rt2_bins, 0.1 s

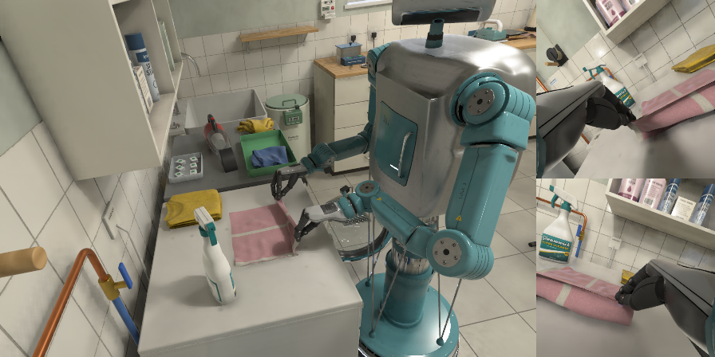R 459 -119 902, 52 40 -76, 85 -15 51, 0, tips 13 46 123, 22 47 125, 3 50 127. L 439 98 914, 57 -8 -82, -81 -18 -55, 0, tips 11 -52 121, 21 -45 124, 2 -53 128. Base. Camera 584 782 1555, -9 -84 -53, -98 17 -10

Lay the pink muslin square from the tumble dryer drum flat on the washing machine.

0 126 128 127 127 126 126 255 128 128 128 128 128 128 128 128 128 126 128 126 128 128 128 255 128 128 128 128 128 128 128 128 128 128 128 128
